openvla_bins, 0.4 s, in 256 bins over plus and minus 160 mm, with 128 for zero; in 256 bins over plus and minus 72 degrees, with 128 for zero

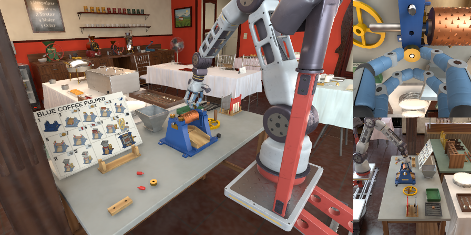R 86 -70 1138, -15 84 53, -69 29 -66, 20, tips 18 -18 146, 18 18 146, -18 6 141, -18 -5 141. Base. Camera 550, -3 -92 -38

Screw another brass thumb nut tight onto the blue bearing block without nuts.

135 126 131 130 186 151 10 128 120 131 128 138 134 128 139 133 128 118 133 128 128 128
